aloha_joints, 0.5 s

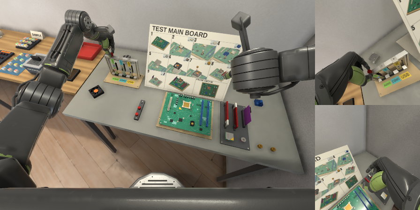R joints 123 48 -117 142 -118 106 -6, 420 -246 273, 56 9 -82, 24 -97 5, 19, tips 15 23 125, 15 70 125, 6 44 74, -10 40 66, -21 39 60. L joints 64 21 -33 55 41 -71 -1, 698 233 154, 0 1 -100, -97 24 0, 6, tips 16 -32 123, 16 -62 125, 7 -45 69, -10 -42 62, -21 -41 56. Torso joints 450. Base. Head 0 56. Camera 95 0 587, 56 0 -83, 0 -100 0
[1.120, 0.366, -0.579, 0.961, 0.718, -1.241, -0.014, 0.06, 0.016, -0.032, 0.123, 0.016, -0.062, 0.125, 0.007, -0.045, 0.069, -0.010, -0.042, 0.062, -0.021, -0.041, 0.056, 2.139, 0.844, -2.034, 2.470, -2.052, 1.846, -0.103, 0.19, 0.015, 0.023, 0.125, 0.015, 0.070, 0.125, 0.006, 0.044, 0.074, -0.010, 0.040, 0.066, -0.021, 0.039, 0.060, 0.450, 0.000, 0.000, 0.000, 0.000, 0.979]

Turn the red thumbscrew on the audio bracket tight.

[1.120, 0.366, -0.579, 0.960, 0.718, -1.240, -0.014, 0.00, 0.015, -0.048, 0.120, 0.019, -0.045, 0.120, 0.007, -0.045, 0.068, -0.010, -0.042, 0.062, -0.021, -0.041, 0.056, 2.138, 0.844, -2.034, 2.469, -2.052, 1.846, -0.103, 0.19, 0.015, 0.023, 0.125, 0.014, 0.070, 0.125, 0.006, 0.044, 0.073, -0.010, 0.040, 0.066, -0.021, 0.039, 0.059, 0.450, 0.000, 0.000, 0.000, 0.000, 0.979]
